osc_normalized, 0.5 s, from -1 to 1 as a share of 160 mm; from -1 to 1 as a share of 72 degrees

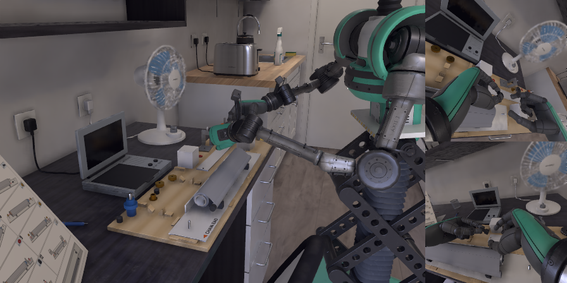R 462 -58 159, 38 70 -61, 92 -33 20, 16, tips 15 25 124, 15 68 125, 7 44 74, -10 40 66, -22 38 59. L 497 -6 153, -13 -95 -27, -96 5 29, 0, tips 15 -36 124, 16 -56 126, 7 -45 63, -10 -42 56, -22 -42 51. Base. Camera 423 1130 511, 10 -94 -33, -99 -10 0

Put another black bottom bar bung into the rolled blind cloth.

[0.022, 0.015, 0.029, 0.029, -0.021, -0.004, 0.67, 0.000, 0.000, 0.000, 0.000, 0.000, 0.000, 0.000, 0.000, 0.000, 0.000, 0.000, 0.000, 0.000, 0.000, 0.000, -0.049, -0.025, 0.026, -0.041, 0.012, -0.003, 1.00, 0.000, 0.000, 0.000, 0.000, 0.000, 0.000, 0.000, 0.000, 0.000, 0.000, 0.000, 0.000, 0.000, 0.000, 0.000, 0.000, 0.000, 0.000]
